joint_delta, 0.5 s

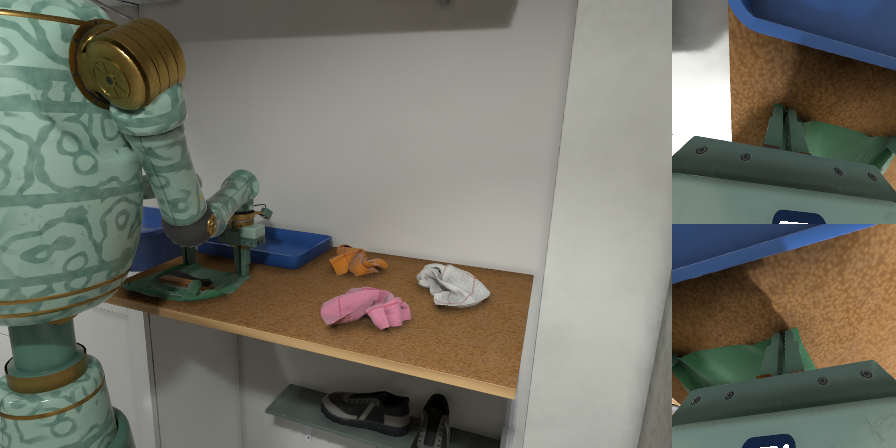R joints 27 -11 -15 72 135 121 156, 463 -86 16, 0 1 -100, 0 -100 -1, 6. L joints 36 5 -41 70 63 -114 73, 470 93 15, 0 0 -100, 0 -100 0, 6. Torso joints 459. Base. Camera -486 -799 440, 87 42 -25, 43 -90 1

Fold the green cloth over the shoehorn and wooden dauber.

R590473555354521415521499 L573465501358478574421499 B500500500
